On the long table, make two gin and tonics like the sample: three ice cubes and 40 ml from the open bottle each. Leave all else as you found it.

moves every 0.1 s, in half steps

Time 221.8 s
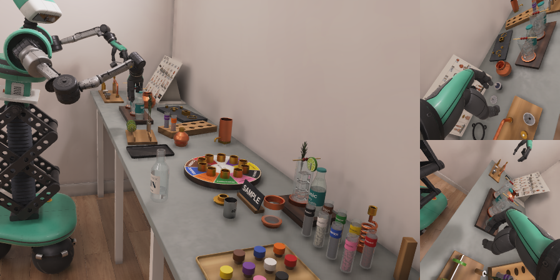C518 R416608714501600501472499596018t515529624i523562625m506562625r490540566l479539559e363587647 L366585863500600499403501525052t515487624i524420625m506420625r490460566l479461559e265564861

R517534407t500502500
R515534421498500501500
R511534443
R508532470
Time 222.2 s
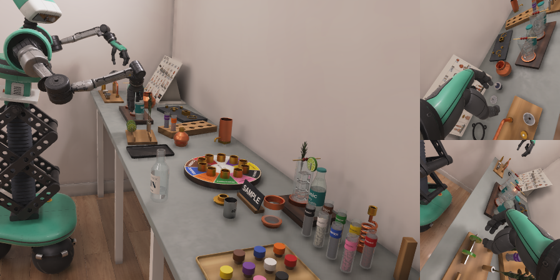C518 R419615699500600501472500596018t516530624i523564625m506563625r490540566l479539560e358586640 L366585863500600500403501525052t515487624i524420625m506420625r490460566l479461559e265564861

R503526490
R499514498
hold
R500498500
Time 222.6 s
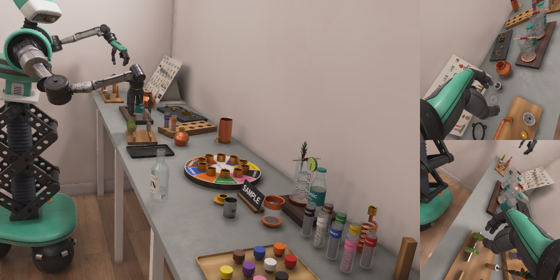C518 R419619698500600500472500596017t516531624i523564625m506563625r490540566l479539560e357587639 L366585863500600500403501525052t515487624i524420625m506420625r490460566l479461559e265564861

hold
R500508503
R498530504
R498546504
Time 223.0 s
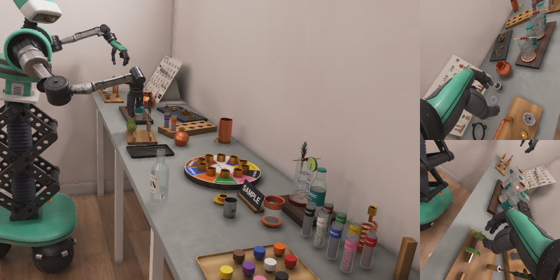C518 R419623698500600500472500596017t516531624i523564625m506563625r490540566l479539560e357587639 L366585863500600500403501525052t515487624i524420625m506420625r490460566l479461559e265564861

R498546504
R500534503t499504500i500497500m500496500
R500516500i500496500
R499506498t500505500m500496500
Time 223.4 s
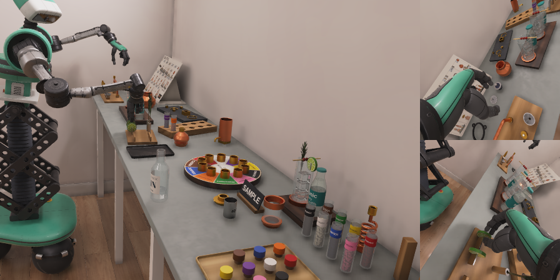C518 R419629699500600500472500596011t515534624i523561625m506560625r490540566l479539560e356590640 L366585863500600500403501525052t515487624i524420625m506420625r490460566l479461559e265564861

Rt500504500i500496500m500496500
R500498500t500504500i500496500m500496500
Rt500504500i500496500m500495500
Rt500504500i500496500m500495500
